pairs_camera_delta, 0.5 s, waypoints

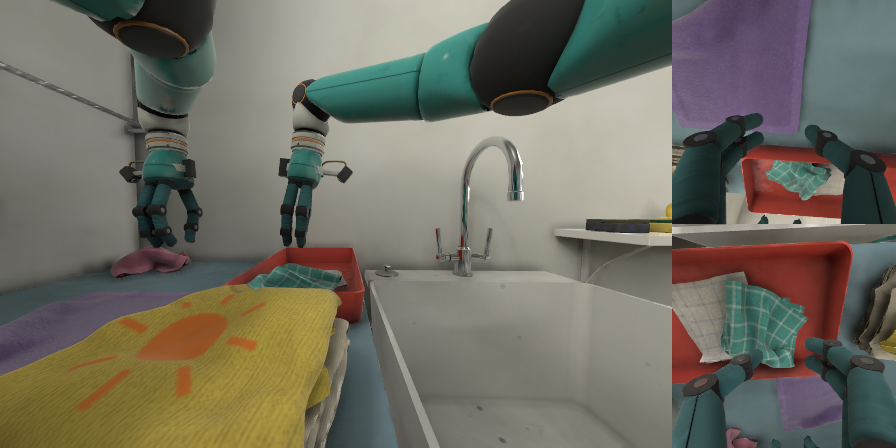R -67 21 401, -11 99 3, -3 3 -100, 46, tips 0 -32 146, 12 31 146, -12 31 147. L -285 21 403, 9 100 2, 3 -2 100, 45, tips 0 32 145, 12 -31 146, -12 -30 146. Base. Head -3 3. Camera 160, 0 -100 -5

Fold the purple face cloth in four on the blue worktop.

R: position x=+0 y=+0 z=+0 grip=+1 thumb thumb_x=+0 thumb_y=+0 thumb_z=+0 index index_x=+0 index_y=+1 index_z=+0 middle middle_x=+0 middle_y=+0 middle_z=+0 | L: position x=-2 y=+0 z=-1 rotation rx=+0.1 ry=+0.3 rz=+0.0 grip=+1 thumb thumb_x=+0 thumb_y=+1 thumb_z=+1 index index_x=+0 index_y=+0 index_z=+0 middle middle_x=+0 middle_y=+0 middle_z=+0 | base forward=+4 left=+43 turn_left=+0.1 | head pan=+0.1 tilt=+0.1
